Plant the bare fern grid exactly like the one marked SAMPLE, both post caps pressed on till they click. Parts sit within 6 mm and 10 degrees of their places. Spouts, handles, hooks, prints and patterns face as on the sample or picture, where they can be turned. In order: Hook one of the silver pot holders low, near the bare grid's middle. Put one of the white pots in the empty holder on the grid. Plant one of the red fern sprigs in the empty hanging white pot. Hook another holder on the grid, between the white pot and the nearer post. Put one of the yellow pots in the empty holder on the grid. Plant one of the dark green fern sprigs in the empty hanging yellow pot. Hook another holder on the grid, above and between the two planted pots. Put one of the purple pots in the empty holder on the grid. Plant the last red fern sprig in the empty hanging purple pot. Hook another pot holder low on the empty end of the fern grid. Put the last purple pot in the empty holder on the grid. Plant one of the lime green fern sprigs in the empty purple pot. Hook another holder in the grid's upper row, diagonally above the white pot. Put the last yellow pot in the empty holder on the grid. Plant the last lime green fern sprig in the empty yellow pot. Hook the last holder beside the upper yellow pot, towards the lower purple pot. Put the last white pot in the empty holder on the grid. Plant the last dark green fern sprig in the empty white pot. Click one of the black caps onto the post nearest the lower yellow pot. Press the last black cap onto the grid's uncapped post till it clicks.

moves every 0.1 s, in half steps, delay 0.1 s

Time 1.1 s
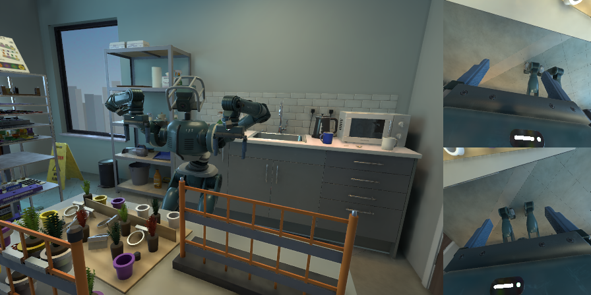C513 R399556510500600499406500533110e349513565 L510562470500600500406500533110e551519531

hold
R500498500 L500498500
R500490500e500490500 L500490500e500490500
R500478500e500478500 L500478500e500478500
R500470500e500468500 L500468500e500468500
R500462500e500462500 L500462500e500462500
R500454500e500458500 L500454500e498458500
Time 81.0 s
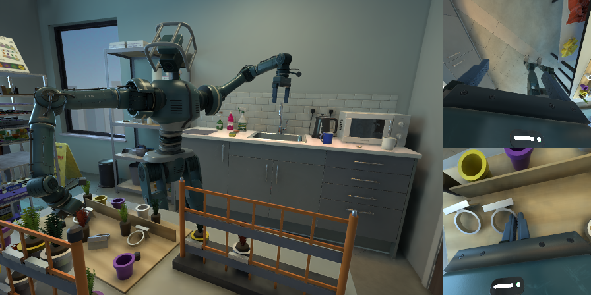C513 R375616436523584549591499459005e345508449 L579505549500600500430500429110e541463612

R516442501499516513500
R530448498499522513500
R538454496499526516500
R556452492499536523500
R573448489498548527500
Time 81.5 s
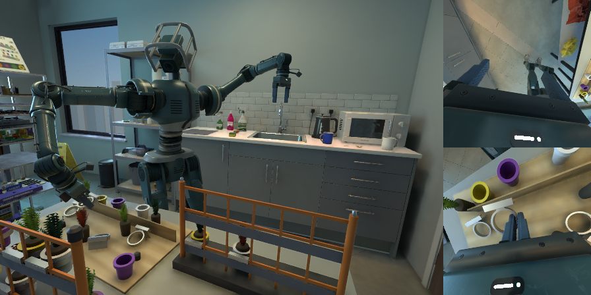C513 R381603435521587544583508445005e339504456 L579505549500600500430500429110e541463612

R589446485496558531500
R598446481497566533500
R603448476496570531500
R607452473494572530500
R609458473494574530500
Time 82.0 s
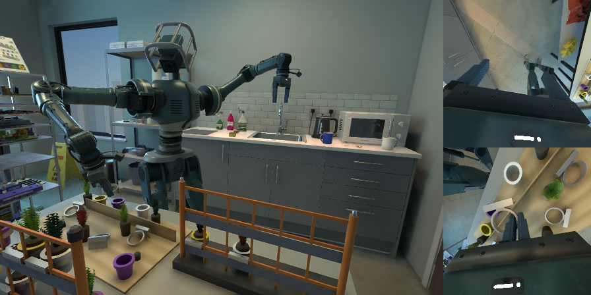C513 R409587430515595528530523407005e344504450 L579505549500600500430500429110e541463612

R608464469494574528500
R609468465491576524500
R609470465488578521500e587516437
R609474465487578517500e600506440
R611476462485578515500
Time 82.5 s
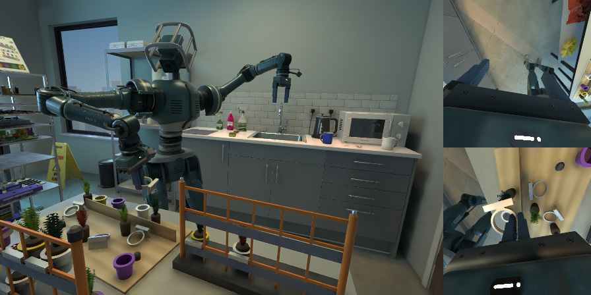C513 R436578422508599513464515408005e361509436 L579505549500600500430500429110e541463612

R610480460484580514500
R610482460484580510500
R612484458481578506500
R611486456480578504500
R610492450480580502500e628498497
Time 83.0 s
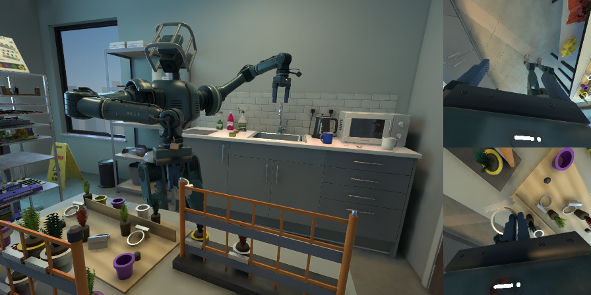C513 R470572409499600494407497464005e400510424 L579505549500600500430500429110e541463612

R605500447477578499500e624494508
R597510445477572497500
R582516444478564494500
R555520451485548495500
R531520463491530496500
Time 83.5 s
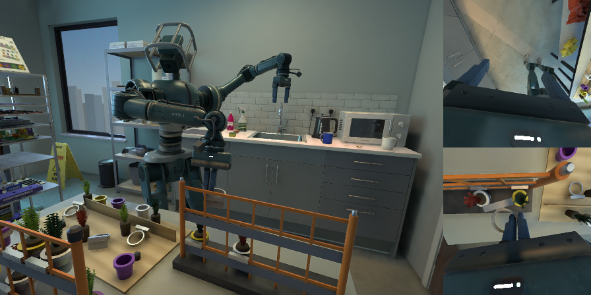C513 R496573395491597478405498530005e431512429 L579505549500600500430500429110e541463612

R511514477495514497500
R500506492498504498500
hold
hold
hold
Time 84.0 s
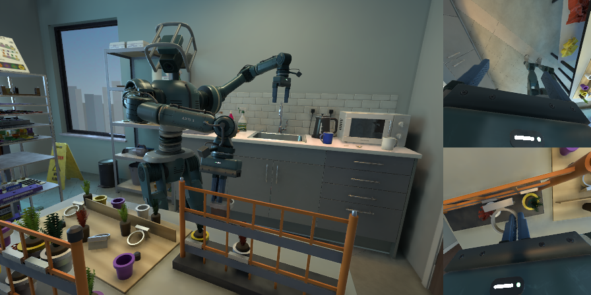C513 R498575391490597476408500539005e434513431 L579505549500600500430500429110e541463612

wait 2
R494504491502506500500
R490508484503510497500
R492510481
R494506483500502500500
R498506490
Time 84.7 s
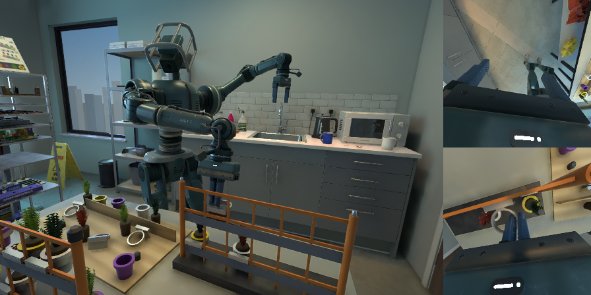C513 R496577388490597478410501543005e434514431 L579505549500600500430500429110e541463612

R499510496
R500512500
R498514500
R500514500
R500510500
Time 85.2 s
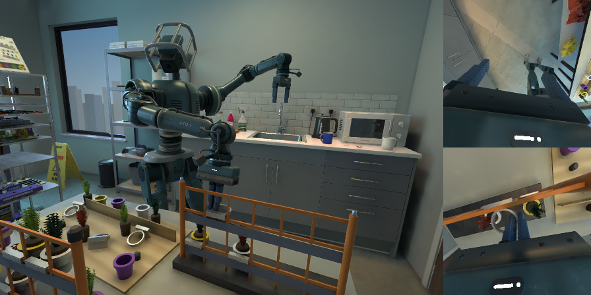C513 R496580387490597478410500543005e435516431 L579505549500600500430500429110e541463612

hold
hold
R500500500500500500511
hold
hold
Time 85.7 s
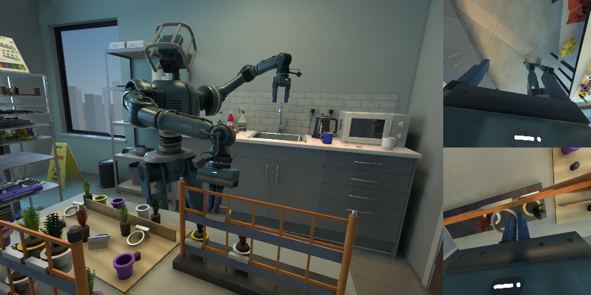C513 R496581387490597478410500543013e435516432 L579505549500600500430500429110e541463612

hold
hold
hold
R503482503500500500540
R502464510502498500540
R488460521505486503540
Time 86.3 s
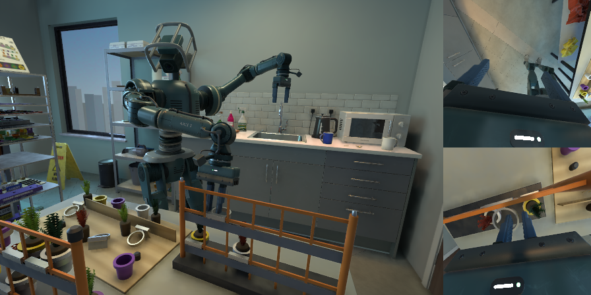C513 R497577388490597478410501543029e434514431 L579505549500600500430500429110e541463612

R470468531508468507535e450476478
R450478545514446509500e429480474
R430488556519428514500e411486476
R418500558521418514500e410490480
R414508557523412513500 Le502506502
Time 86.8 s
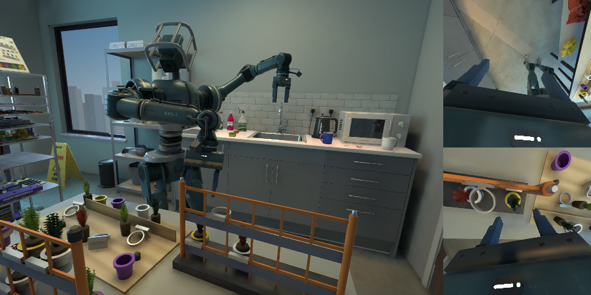C513 R484572399490598485401490498064e419510426 L579505549500600500430500429110e541462612

R414512557523410511500
R414516555522410510500e412500498
R413516553524412505500e415496504
R413518553526412505500e418502509
R413520551523410503500e417500514
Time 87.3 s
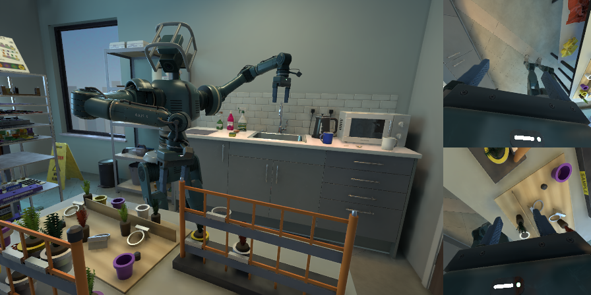C513 R458576416490599498445493417064e390510425 L579505549500600500430500429110e541463612

R413520551523410501500
R415518551524412499500
R415520551524412497500
R417522550525412493500
R419522552525412491500
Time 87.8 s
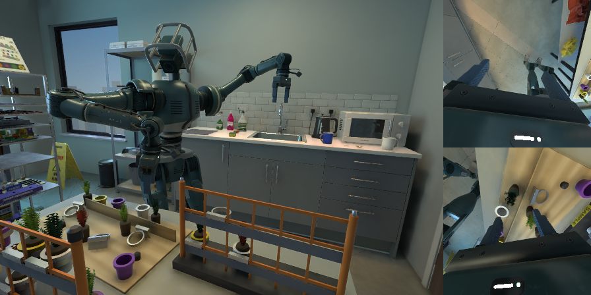C513 R434582430489599510526513404064e368510432 L579505549500600500430500429110e541464612

R419524552524412489500
R421528552524412487500
R425530551523412485500
R425530553523414483500
R426532555522414479500
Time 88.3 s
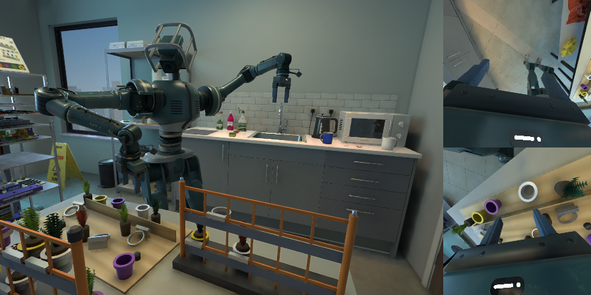C513 R413589444488597522589520460064e351508443 L579505549500600500430500429110e541464612

R428534554524414477500
R432534555522418477500
R439532552518428478500
R455530540513446483500
R471526529508464490500
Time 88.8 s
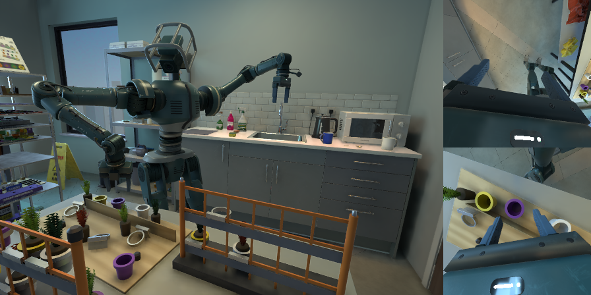C513 R396598457488595530597504526064e342504452 L579505549500600500430500429110e541464612

R486514513503482495500
R497504503502494498500
hold
R500500500
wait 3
R500518500498502500500
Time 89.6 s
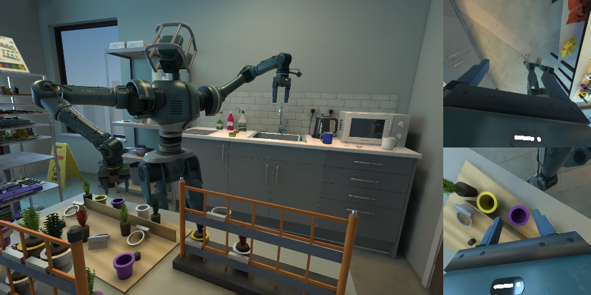C513 R394601460488594531593500538064e342503453 L579505549500600500430500429110e541464612

R502536500
R500540500
R500536500
R500528500
R500520500
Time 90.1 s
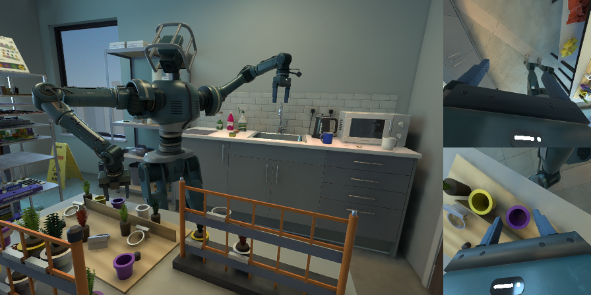C513 R394609460488594531593500537064e346507448 L579505549500600500430500429110e541464612

R500510500
hold
hold
R500500500500500500485
hold
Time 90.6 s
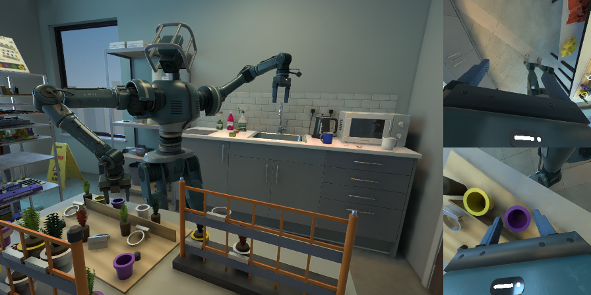C513 R394611460488594530593500537064e347507447 L579505549500600500430500429110e541464612

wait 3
R500500500500500500495
hold
hold
R500478500
R503456497498502502500
R519448486495518507500
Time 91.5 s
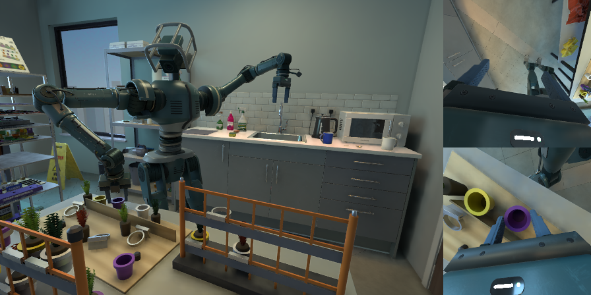C513 R394610460488594531593500537053e346506448 L579505549500600500430500429110e541464612

R539446471492538512500
R559444453485558517500
R574440443478574523500
R579440440476582523500
R581442440474586520500
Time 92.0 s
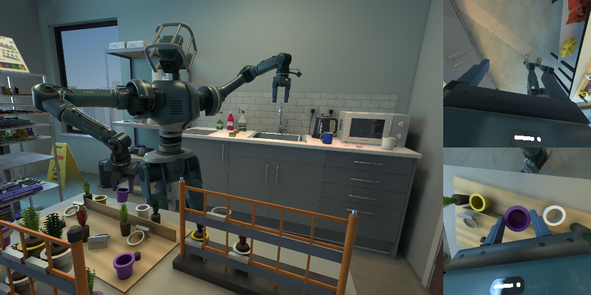C513 R406594450487596525599515494053e347507447 L579505549500600500430500429110e541464612

R579444440471588516500e552506456
R580446442470588514500e560498455
R582450442471588510500e566498455
R586454443471588508500e570496456
R590458444470588504500
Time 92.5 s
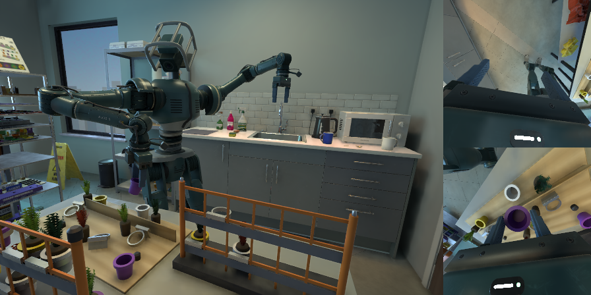C513 R429578434488599509558515420053e362508435 L579505549500600500430500429110e541463612

R593466446471588500500
R597472445471588496500
R599476444470588492500
R601478444471588488500
R601478444472588485500
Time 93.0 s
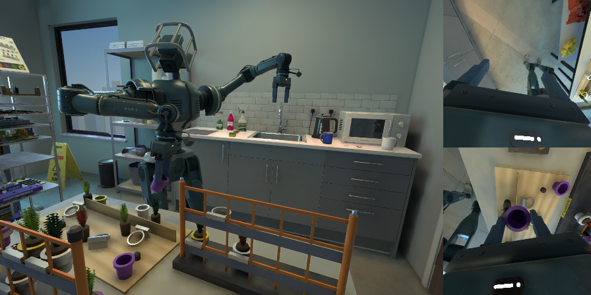C513 R455569419490599492479490403053e386508425 L579505549500600500430500429110e541463612

R602480441472588483500e592490493
R602482440473588479500
R603484435472586475500
R602488431474584473500
R594496431476578472500
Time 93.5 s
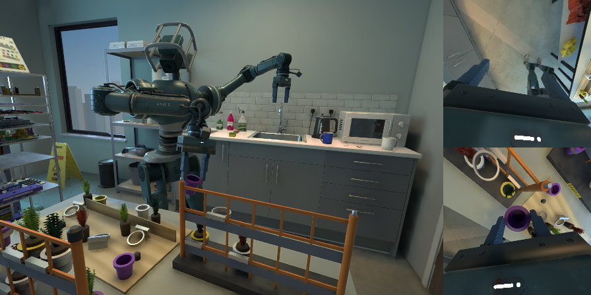C513 R486563401493596473409483463053e418507425 L579505549500600500430500429110e541463612

R584504431478570472500
R559510442481552477500
R532514456489530486500e538502516
R511510475494514493500e518500508
hold
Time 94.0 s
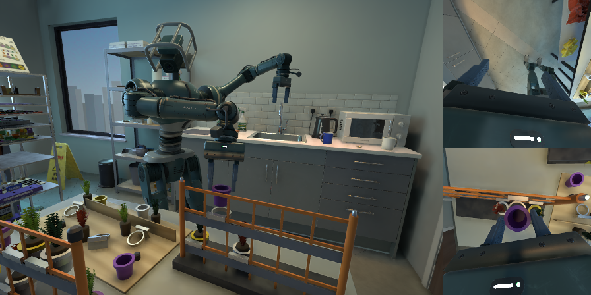C513 R502564386495592462401499513053e434509431 L579505549500600500430500429110e541463612

R500502498
hold
hold
hold
hold
R498514498
